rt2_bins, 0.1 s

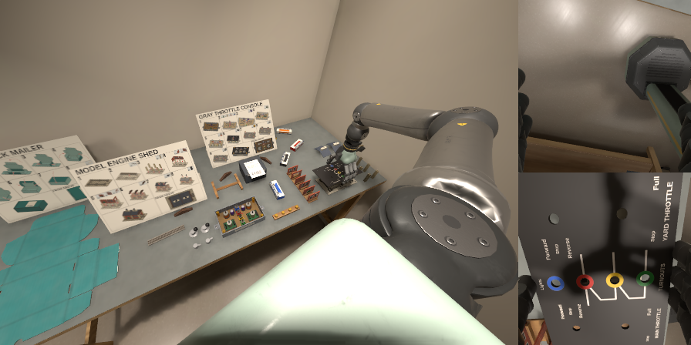R 365 -693 100, -1 -1 -100, -99 15 1, 115, tips 0 -70 145, 23 63 147, 0 63 147, -23 63 147. L 317 482 385, 0 0 -100, 0 -100 0, 126, tips 0 76 145, 23 -74 147, 0 -74 147, -23 -74 147. Base. Head -34 49. Camera 117 -46 740, 54 -37 -75, -57 -82 0

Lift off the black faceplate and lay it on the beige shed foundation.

0 127 126 117 128 128 128 53 128 128 128 128 128 128 128 128 128 128 128 128 128 128 128 128 128 128 0 128 128 128 128 128 128 128 128 128 128 128 128 128 128 128 128 128
